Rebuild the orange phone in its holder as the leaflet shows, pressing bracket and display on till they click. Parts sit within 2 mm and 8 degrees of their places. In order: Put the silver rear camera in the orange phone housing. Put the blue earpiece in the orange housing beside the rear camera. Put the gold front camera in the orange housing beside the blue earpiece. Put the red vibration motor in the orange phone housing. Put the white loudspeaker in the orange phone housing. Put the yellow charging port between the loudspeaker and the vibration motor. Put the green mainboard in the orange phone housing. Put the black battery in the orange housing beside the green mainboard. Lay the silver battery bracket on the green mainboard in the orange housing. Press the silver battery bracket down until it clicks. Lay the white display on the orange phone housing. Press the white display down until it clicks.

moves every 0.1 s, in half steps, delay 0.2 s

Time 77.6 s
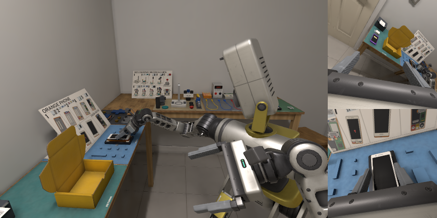C520 R433627486420560507508499600058e536629504 L517574332412542521501457590110e592610289

R500508500
R500506500499500498505
hold
hold
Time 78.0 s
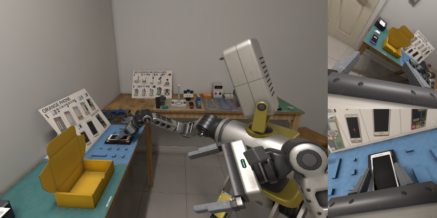C520 R433629486420560507508500600058e537629503 L517574332412542521501457590110e592610289

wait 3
R500496500
R500490500500500500465
hold
R500496500
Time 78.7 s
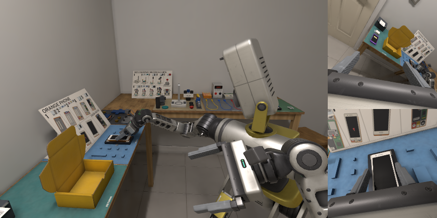C520 R433628486421561507508500600063e536629504 L517574332412542521501457590110e592610289

hold
hold
R500504500
R500510500
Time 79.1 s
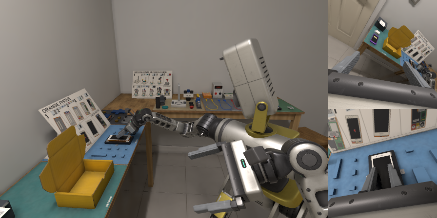C520 R433627486421561506508500600028e536629504 L517574332412542521501457590110e592610289

R500516500
R500522500
R501530502
R501538502
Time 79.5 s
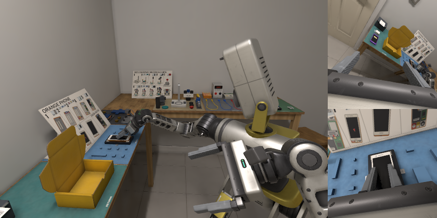C520 R433628486420560506508500600028e537630503 L518574331411542521501457590110e592610289

R501542502
R501542504
hold
hold
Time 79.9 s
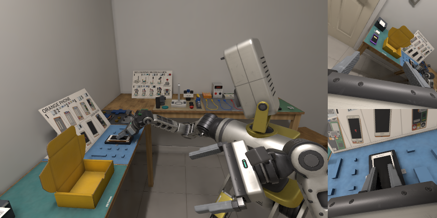C520 R433629486418557506508500600028e538631503 L518574331411541521501457590110e592610289

R501542504499502488500
hold
hold
hold
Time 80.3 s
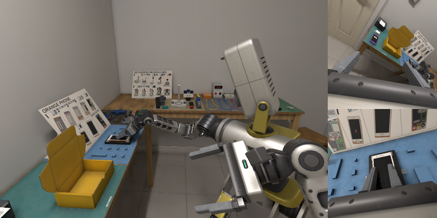C520 R432629486417556507508500600028e538631503 L518574331411542521501457590110e592611289

R502528506e499490506
R503510505e491484509
R509476506e484480509
R519442506500500493540e481478508
R536420506499500496540e490478510
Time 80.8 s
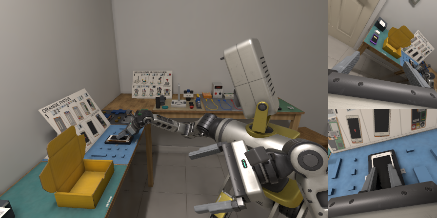C520 R433629487420559507508500600028e537629504 L517574331412542521501457590110e592611289

R554422511499500496540
R565428516499500496540
R569436515499500496540
R564446514499500496500
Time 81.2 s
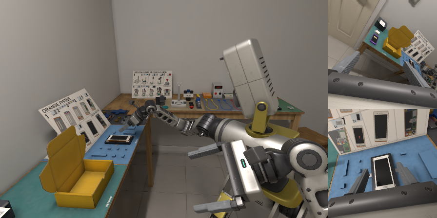C520 R443612489422562506508500600084e536626505 L517574332412542521501457590110e592610289

R552460512
R536476509500500497500
R518488505
R506496501
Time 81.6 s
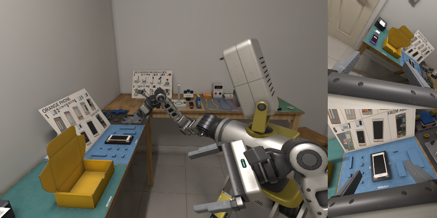C520 R455601492423564506508500600110e536625506 L517574332412542521501457590110e592610289

R503498500
hold
hold
hold
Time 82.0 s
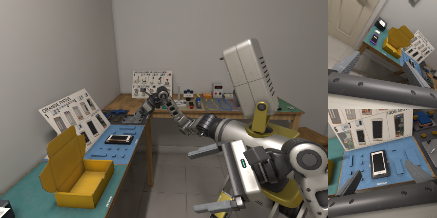C520 R457600492424564506508500600110e536624506 L517574332412542521501457590110e592610289

hold
hold
hold
hold
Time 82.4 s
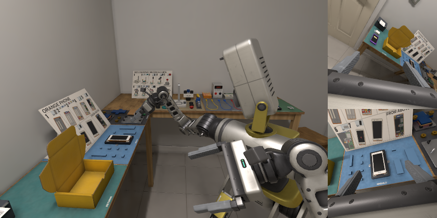C520 R457600492424564506508500600110e535624506 L517574332412542521501457590110e592610289

hold
hold
hold
hold
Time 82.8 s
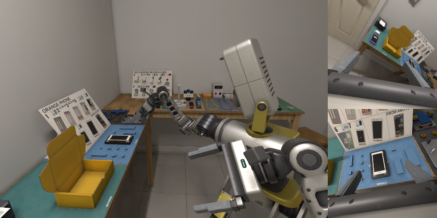C520 R457600492424564506508500600110e535624506 L517574332412542521501457590110e592610289

done
